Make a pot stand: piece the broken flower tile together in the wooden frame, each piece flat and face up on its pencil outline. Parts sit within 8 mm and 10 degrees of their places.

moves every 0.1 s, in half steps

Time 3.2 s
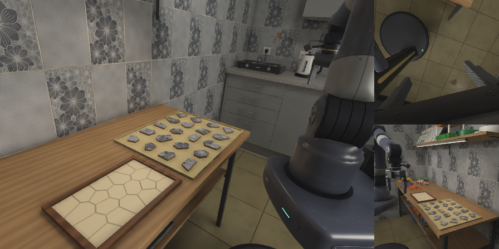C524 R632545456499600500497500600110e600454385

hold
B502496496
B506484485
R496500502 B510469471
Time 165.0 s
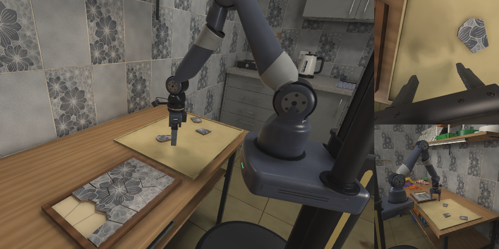C524 R493608446500600500495500600080e526474427

R535500605500494500500
R535500605500494500500
R537500604502494499500
R538498606502492499500
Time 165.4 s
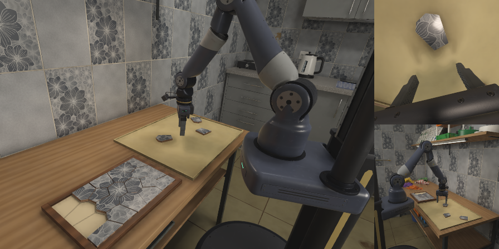C524 R500608469500600499490501600080e532475441

R537498604502492499500
R538498606502494499500
R535498605502494499500
R537500604500494500500
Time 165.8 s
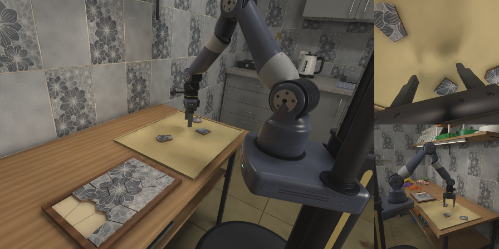C524 R507608489500600499486501599080e538479453

R536500602500494500500
R538502606502494499500
R537508604502492499500
R535512600500492500500
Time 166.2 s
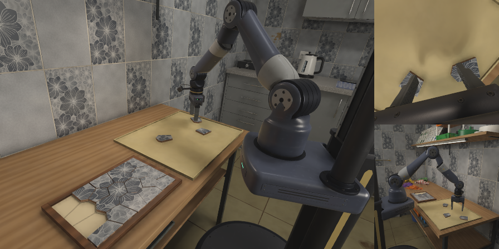C524 R516610514500600499480501598080e543486464

R530522590500494500500
R525530574502494499500
R517534547502494499500
R509532524501494502500
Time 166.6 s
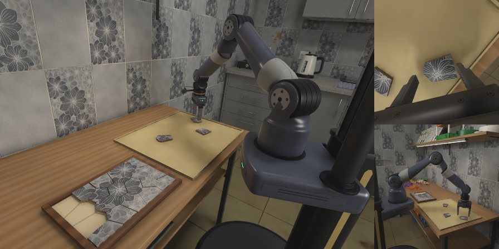C524 R521617528500600499475502597080e546497474

R504520509
hold
R501498497502500499500
hold
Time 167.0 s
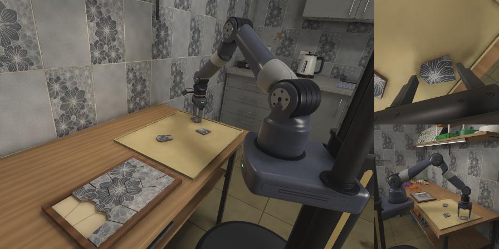C524 R521618529500600499474501597080e546499475

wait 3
R499498498
R498498496
hold
hold
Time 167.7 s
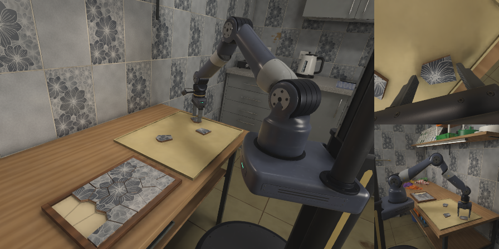C524 R521618529500600499474501597080e546499475

hold
R502508499
R502514499
R501510497
hold
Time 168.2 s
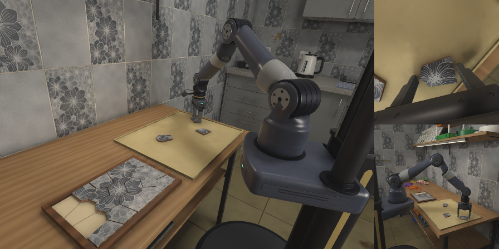C524 R521620529500600499474501597080e546500476

hold
R500500500500500500485
hold
hold
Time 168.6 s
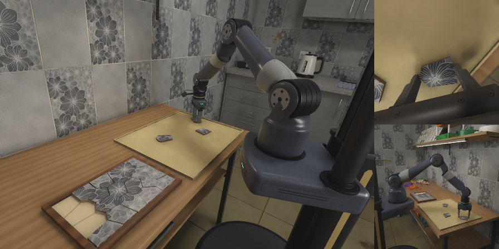C524 R521621529500600499474501597070e546500476

hold
R501496497500498500500
R499484494500494500493
R497470488500490500504
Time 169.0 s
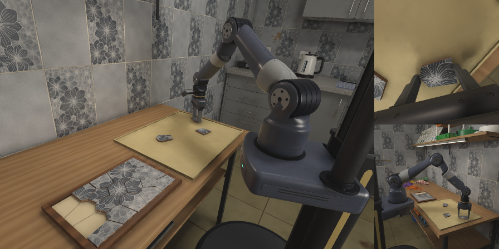C524 R521619528500600499471501596070e546500475

R488460470500480500500
R480458447500472500500
R469464424500468500500
R463472409500466500500
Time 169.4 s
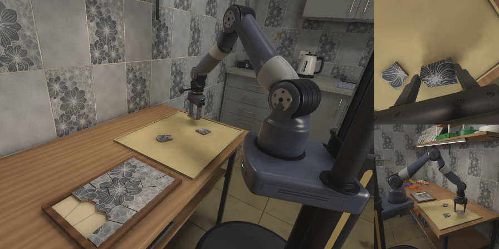C524 R515611515500600499452501588070e544490468

R459482402500466500500
R460490399500468500500
R460496398500468500500
R460498399498468501500
